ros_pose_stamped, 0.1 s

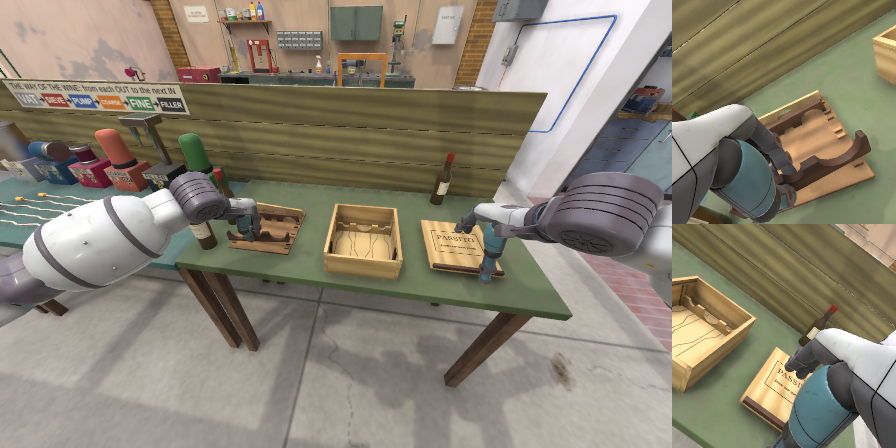R 645 -257 173, 11 1 -99, 99 8 11, 119, tips 21 -14 152, 30 130 154, 6 130 155. L 721 350 78, 5 0 -100, -99 -12 -5, 6, tips 21 -44 152, 33 -70 154, 9 -71 154. Base. Camera 234 12 554, 77 11 -63, 14 -99 0
right_pose: {position: {x: 0.6447, y: -0.2566, z: 0.1726}, orientation: {x: 0.676, y: 0.735, z: 0.040, w: 0.035}}
right_gripper: {position: 0.1190}
right_thumb: {thumb_x: 0.0213, thumb_y: -0.0136, thumb_z: 0.1519}
right_index: {index_x: 0.0299, index_y: 0.1296, index_z: 0.1536}
right_middle: {middle_x: 0.0057, middle_y: 0.1303, middle_z: 0.1545}
left_pose: {position: {x: 0.7211, y: 0.3499, z: 0.0785}, orientation: {x: -0.747, y: 0.664, z: -0.018, w: 0.014}}
left_gripper: {position: 0.0059}
left_thumb: {thumb_x: 0.0214, thumb_y: -0.0440, thumb_z: 0.1525}
left_index: {index_x: 0.0329, index_y: -0.0699, index_z: 0.1543}
left_middle: {middle_x: 0.0086, middle_y: -0.0708, middle_z: 0.1539}
base: {forward: 0.0000, left: 0.0000, turn_left: 0.000}

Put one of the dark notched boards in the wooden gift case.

right_pose: {position: {x: 0.6450, y: -0.2571, z: 0.1723}, orientation: {x: 0.676, y: 0.735, z: 0.040, w: 0.035}}
right_thumb: {thumb_x: 0.0212, thumb_y: -0.0135, thumb_z: 0.1519}
right_index: {index_x: 0.0300, index_y: 0.1295, index_z: 0.1536}
right_middle: {middle_x: 0.0057, middle_y: 0.1302, middle_z: 0.1545}
left_pose: {position: {x: 0.7204, y: 0.3087, z: 0.1085}, orientation: {x: -0.743, y: 0.669, z: -0.016, w: 0.016}}
left_gripper: {position: 0.0000}
left_thumb: {thumb_x: 0.0234, thumb_y: -0.0614, thumb_z: 0.1466}
left_index: {index_x: 0.0317, index_y: -0.0626, index_z: 0.1520}
left_middle: {middle_x: 0.0080, middle_y: -0.0632, middle_z: 0.1504}
base: {forward: 0.0002, left: 0.0001, turn_left: 0.000}
